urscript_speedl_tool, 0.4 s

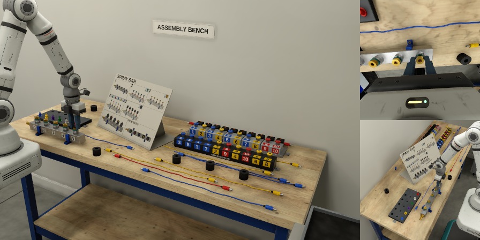R -486 654 1523, 0 100 -1, 88 0 -48, 25. Base. Camera 741, 1 38 93, 100 -1 0

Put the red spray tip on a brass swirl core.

speedl(in_tool([0.000, 0.000, -0.017, 0.00, 0.00, 0.00]), a=5)
rq_move(183)
set_base([0.000, 0.000, 0.000])
